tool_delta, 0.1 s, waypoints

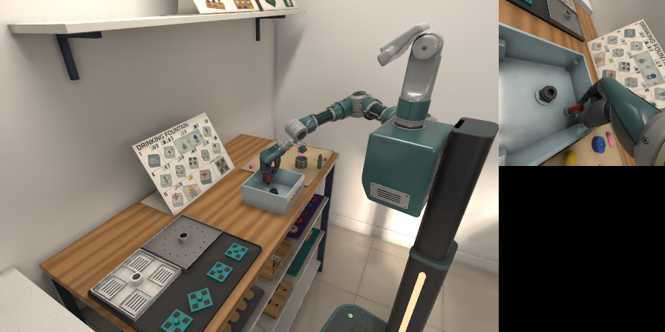R 60 619 1041, -9 99 11, -94 -5 -33, 4, tips 16 33 125, 16 61 125, 7 44 67, -10 41 59, -22 41 53. Base. Camera 1565, -2 48 88, 100 3 0

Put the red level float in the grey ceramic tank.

R500500501500500500496t501507498i501496499m500500500r500500500l500500500 B500500500
